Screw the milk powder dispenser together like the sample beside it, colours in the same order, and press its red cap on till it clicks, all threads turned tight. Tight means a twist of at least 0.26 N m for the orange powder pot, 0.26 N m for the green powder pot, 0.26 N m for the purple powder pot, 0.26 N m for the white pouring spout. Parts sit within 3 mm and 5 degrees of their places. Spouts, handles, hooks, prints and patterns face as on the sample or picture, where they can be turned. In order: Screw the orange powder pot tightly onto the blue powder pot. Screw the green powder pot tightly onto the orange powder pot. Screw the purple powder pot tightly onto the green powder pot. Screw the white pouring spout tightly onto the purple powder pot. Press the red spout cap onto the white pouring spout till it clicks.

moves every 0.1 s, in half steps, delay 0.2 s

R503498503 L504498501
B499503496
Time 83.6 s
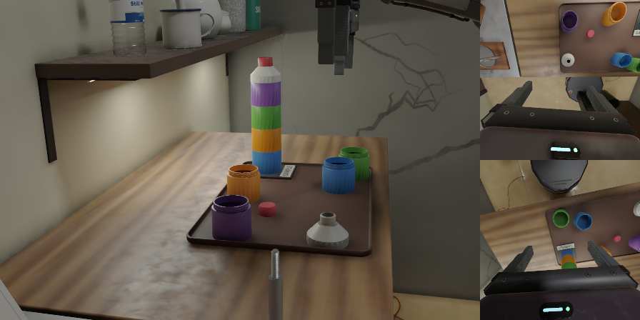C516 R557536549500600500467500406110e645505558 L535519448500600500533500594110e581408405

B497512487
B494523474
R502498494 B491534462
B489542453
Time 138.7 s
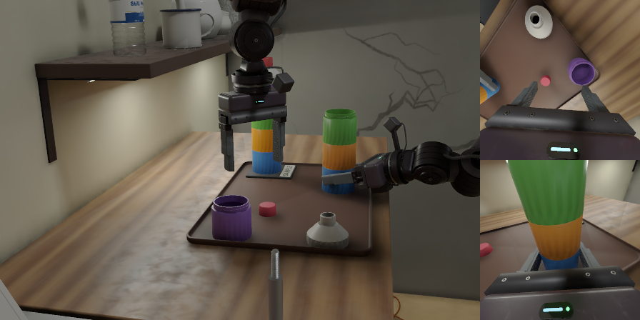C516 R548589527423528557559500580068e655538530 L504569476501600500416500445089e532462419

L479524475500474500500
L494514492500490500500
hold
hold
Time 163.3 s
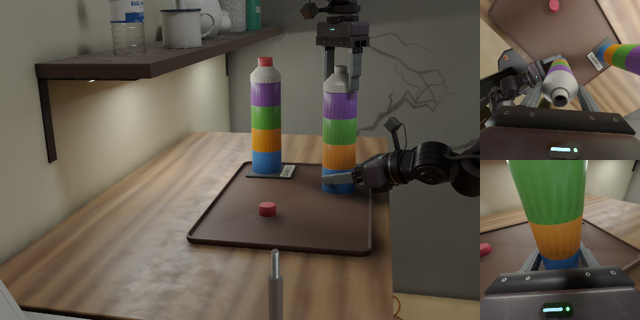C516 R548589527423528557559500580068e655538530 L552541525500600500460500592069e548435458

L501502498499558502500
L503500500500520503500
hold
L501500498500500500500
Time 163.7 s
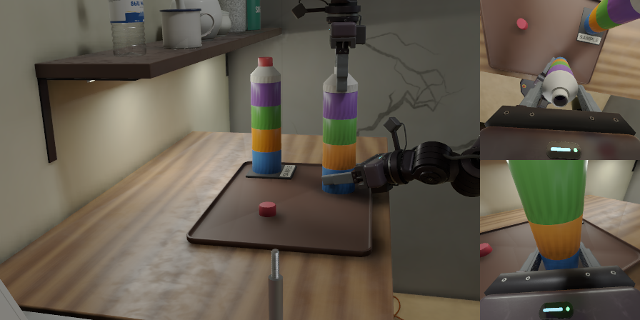C516 R548589527423528557559500580068e655538530 L552541524500600500514500599069e550433459

hold
hold
L501500498500500500510
hold
L501498498
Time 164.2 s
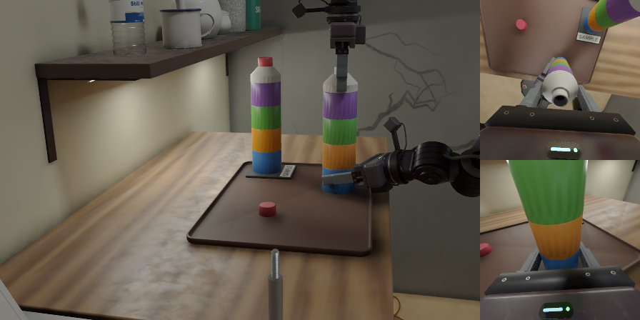C516 R548589527423528557559500580068e655538530 L552541524500600500515500599069e550432459

hold
hold
hold
hold
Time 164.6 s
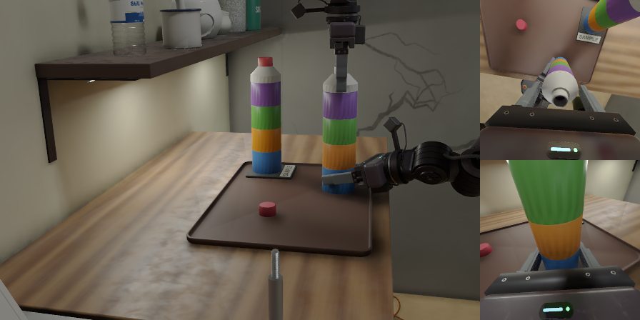C516 R548588527423528557559500580068e655538530 L552541524500600500515500599079e550432458

hold
L503498500502474501500
L502498501502446501500
L503500500500424500500
L503500500500410500500
L503500500500404500500
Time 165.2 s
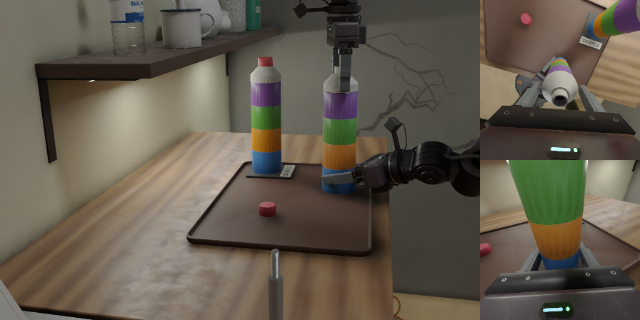C516 R548588527423528557559500580068e655538530 L552541525500600500502500600079e549434458

L503498500500402500500
L501498498500402500500
L501498498500404500500
L503500500500404500500
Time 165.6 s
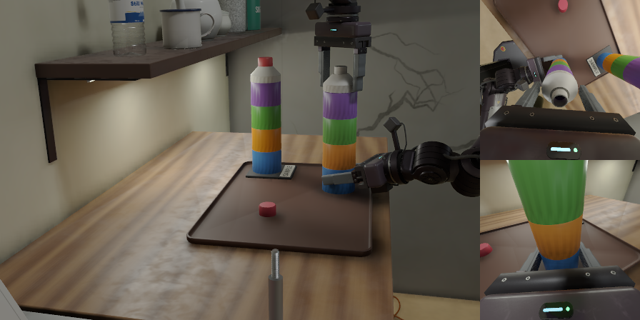C516 R548589527423528557559500580068e655538530 L552541525500600500438500579079e545439457

L503500500500408500484
L504498498500442500500
hold
hold
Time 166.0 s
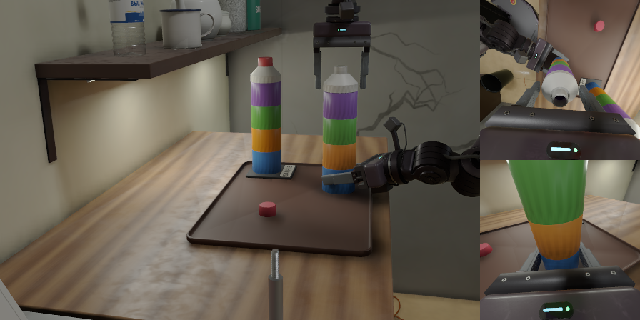C516 R548589527423528557559500580068e655538530 L552541525500600500400500509079e542445456

hold
hold
L501498498500504500491
L501500498500528500500
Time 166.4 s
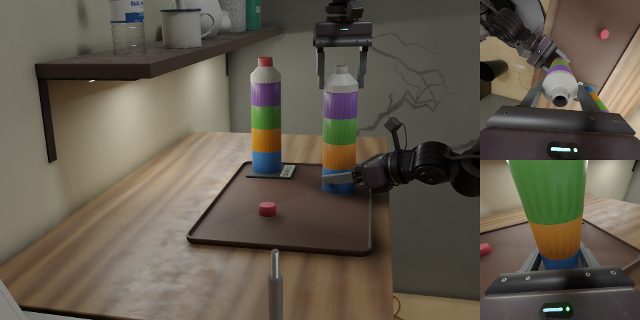C516 R548589527423527557559500580068e655538530 L552541525500600500400500501069e542446456

L503500500500558500500
L503500500500584500500e512480510
L503500500500600500500
L503502500502606501500
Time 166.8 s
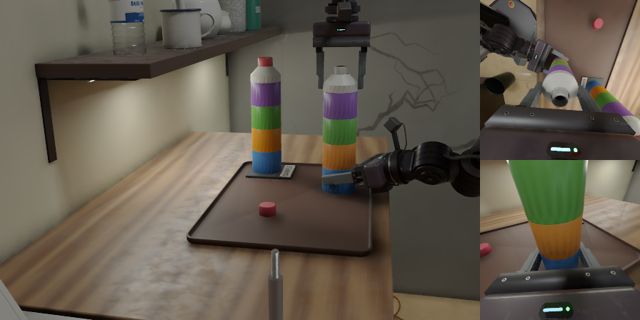C516 R548589527423528557559500580068e655538530 L552541525500600500405500530069e542444456

L501502498500608500500
L501502498500608500500
L501502498500604503500e523472513
L503502500500582503500
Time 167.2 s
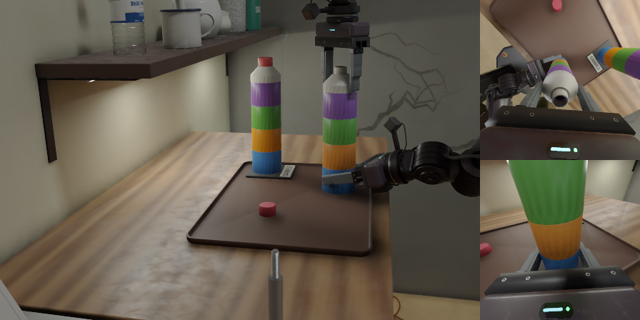C516 R548589527423528557560500580068e655538530 L552541525501600500456500590069e545439457

L503502500500554500500
L503502500500530500500
hold
hold
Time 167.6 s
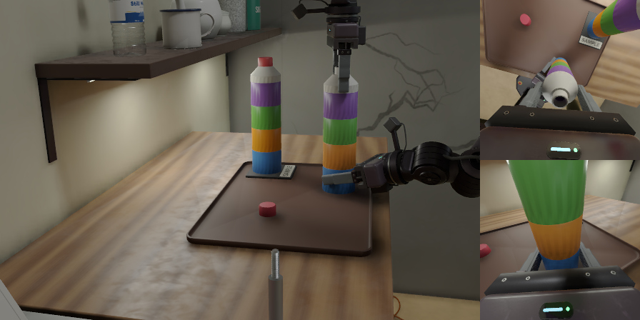C516 R549589528424528559561500579068e654538529 L552542525500600500505500600069e549434458

hold
L504500498500506500521
L504498498
hold
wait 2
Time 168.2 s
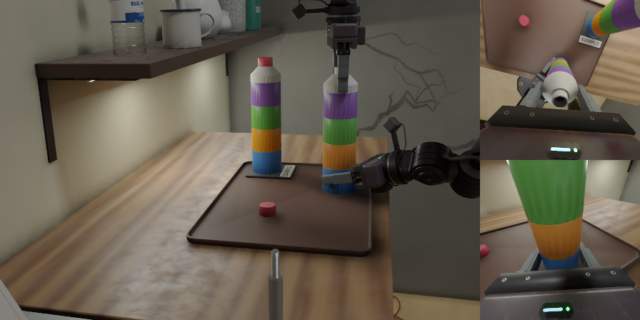C516 R549589527424528559562500579068e654538528 L551542525500600500506500600068e549434458

hold
hold
hold
L501486498500498500500
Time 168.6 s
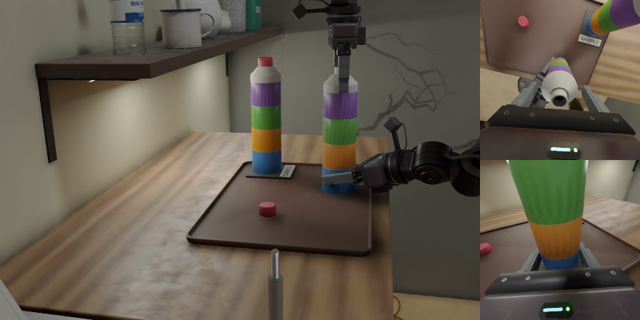C516 R548588527423528557559500581068e655538530 L552542525500600500508500600089e549434458

L501468498500496500494
L495448493500492500500
L484438484500486500475
L465452466500484500500
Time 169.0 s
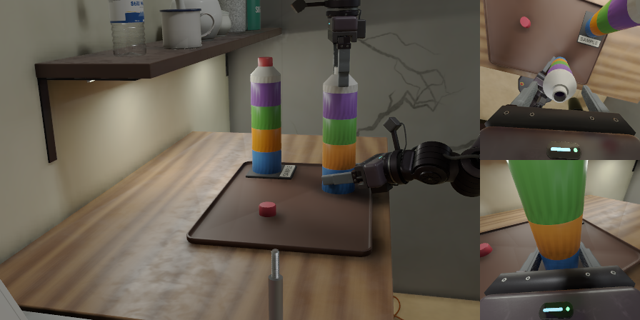C516 R548589527423528557559500580068e655538530 L551537524500600500506500600089e550432457

L447480451500484500483
L435522444500484500500
L433558443500482500500
L439586448499482502500e459558477
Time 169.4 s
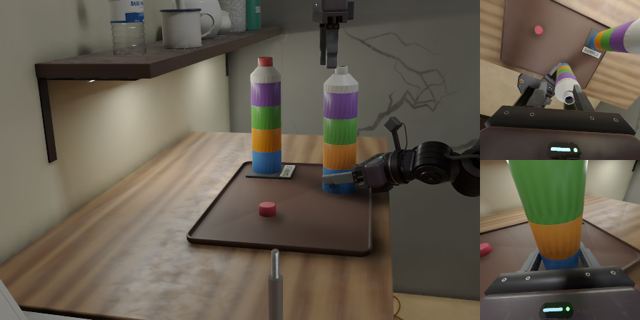C516 R549588527423528557559500581068e655538530 L542530517500600501494499600053e548428448

L446602453499484502500e456576482
L450608454500484500500e458586481
L449608455500484500500e467582486
L450608457500482503500e473586486
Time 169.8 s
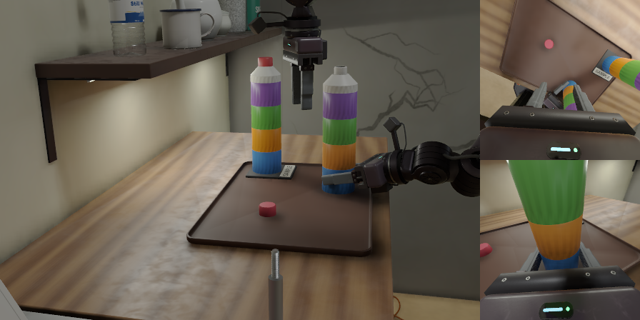C516 R548589527423528557559500580068e655538530 L528550505500600500482500598053e540439442

L452606458500484503500e480578489
L458598460500486500500e488568498
L464588468500488500500
L477566478502492501500
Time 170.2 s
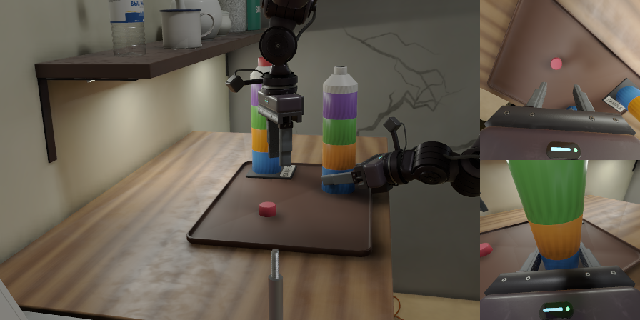C516 R548589527423528557559500581068e655538530 L517574496500600500470500595053e533457438

L489542488502496501500
L497520495
hold
L504498501
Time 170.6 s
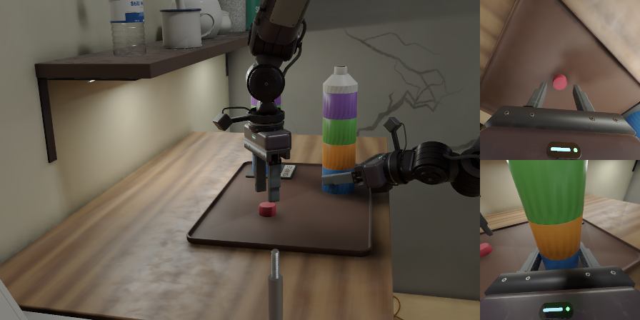C516 R548589527423528557559500580068e655538530 L512587491501600500464500593053e533467439

hold
hold
hold
L503508500499498502497
L504520501499498502493
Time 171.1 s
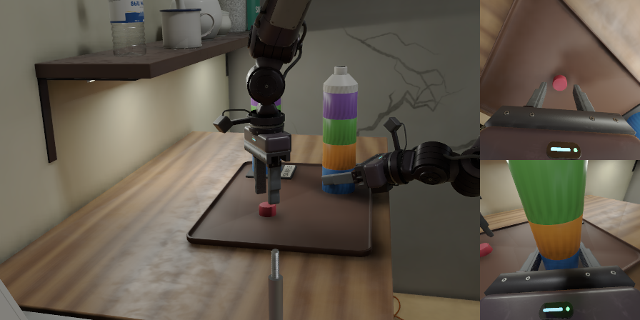C516 R548589527423528557559500580068e655538530 L512588492500600500464500593053e533468439

L504526501500500500500
L502526501
L503520500
L503510500500500500477
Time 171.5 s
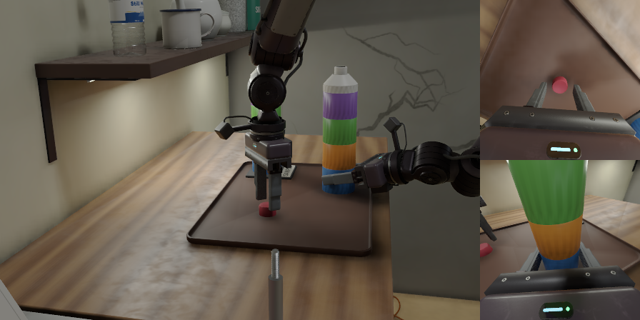C516 R548589527423528557559500580068e655538530 L512592492500600500464500593053e533470440

hold
L503496500
hold
hold
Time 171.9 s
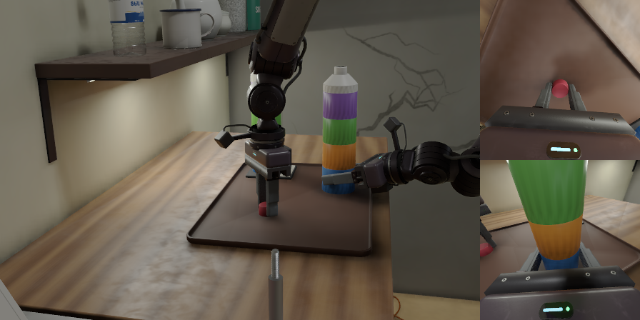C516 R548588527423528557559500580068e655538530 L512595492500600500464500593032e533472442

hold
L506482502
L511462506
L524432515
L535408526
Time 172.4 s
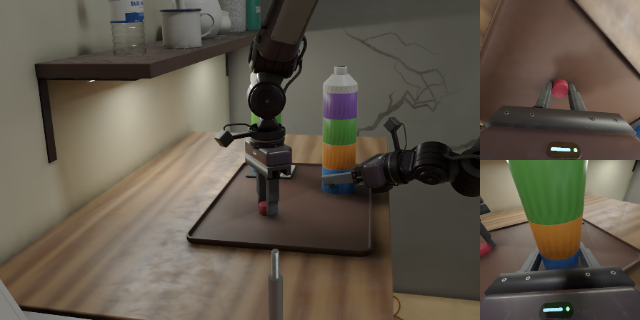C516 R548589527423528557559500580068e655538530 L513593492500600500464500593032e533471441

L543390533
L551380539500500500500
L554376542
L554378542
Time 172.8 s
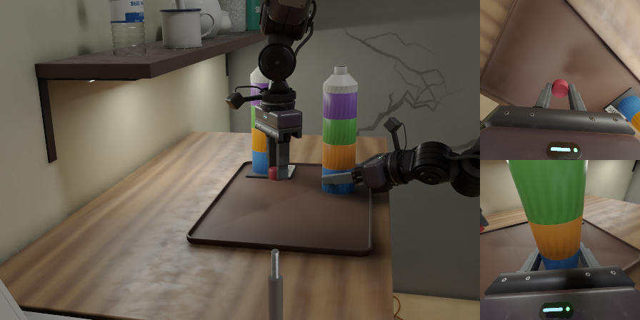C516 R548589527423528557559500580068e655538530 L519575497500600500464500593032e533460438

L552378540
L554378542
L557386544e528442529
L562398548
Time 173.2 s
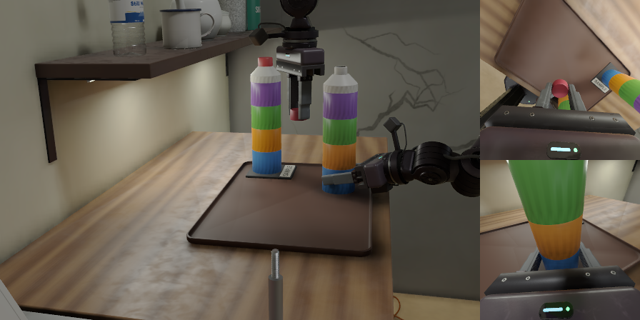C516 R548589527423528557559500580068e655538530 L530548506500600501464499593032e536447438

L569426554
L571458556e531476557
L557488547e529480553
L540504533e519492539
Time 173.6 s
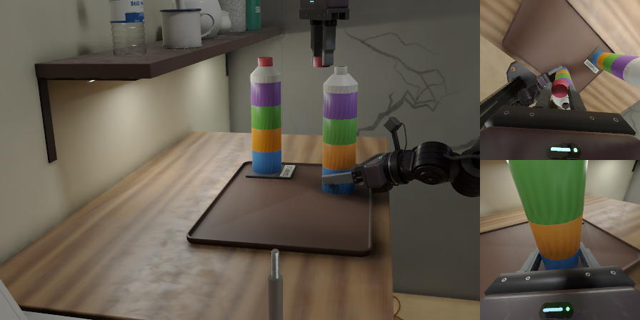C516 R548588527423528557559500580068e655538530 L543527517500600500464500593032e542436445

L521508515
L507504504
L501502498
hold
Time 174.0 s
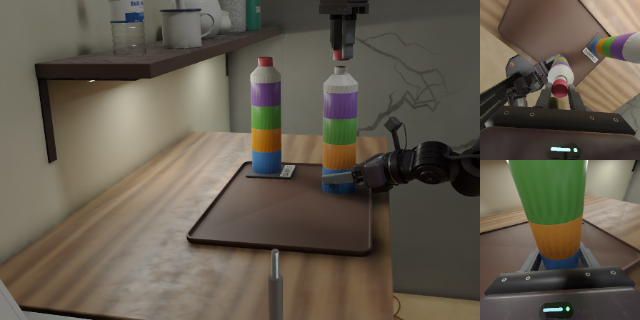C516 R549589527423528557559500580068e655538530 L552526524500600500464500593032e546433453

hold
hold
L503500500
L503504500
L502506501
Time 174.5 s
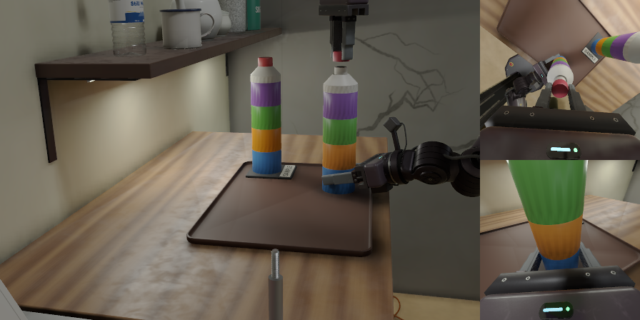C516 R548589527423528557559500580068e655538530 L552526524500600500464500593032e546434453

L502508501
L503510500
L503510497
L503508497
